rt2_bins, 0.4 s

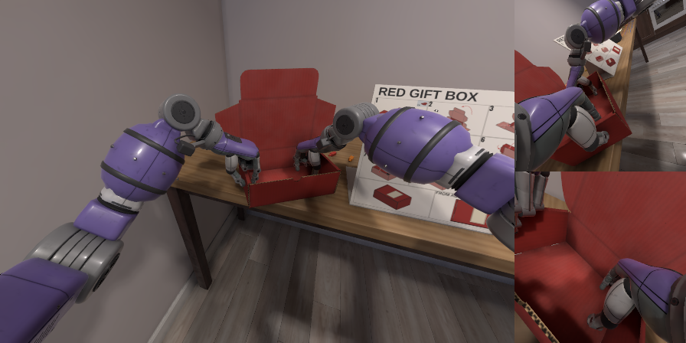R 704 -89 17, 0 1 -100, 83 55 1, 33, tips 16 13 124, 15 80 125, 6 43 74, -10 40 66. L 597 69 56, 5 -13 -99, -36 92 -14, 4, tips 16 -33 123, 16 -59 126, 6 -45 64, -10 -43 57. Base. Head 6 34. Camera 213 9 349, 82 8 -56, 10 -100 0

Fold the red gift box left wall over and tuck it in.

0 128 128 128 128 128 128 164 128 128 128 128 128 129 128 128 128 128 128 128 128 127 125 160 139 130 255 127 140 134 126 117 136 128 128 126 128 128 127 128 128 128 128 128
